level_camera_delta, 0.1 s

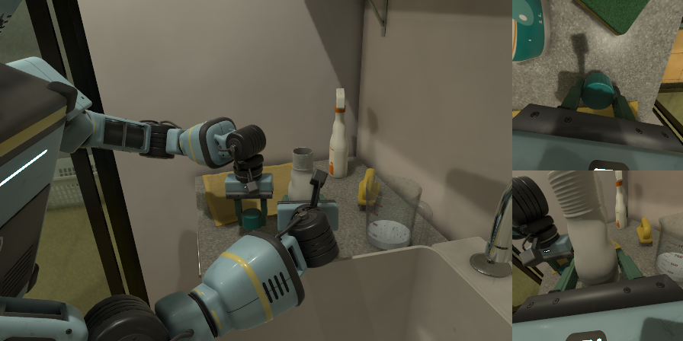R 77 403 702, 4 21 98, 100 0 -4, 64. L -40 509 801, 1 100 0, -99 1 10, 48. Camera 555, -3 42 91, 100 6 0

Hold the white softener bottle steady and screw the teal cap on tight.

R500500500500500500495 L496457497500495499496
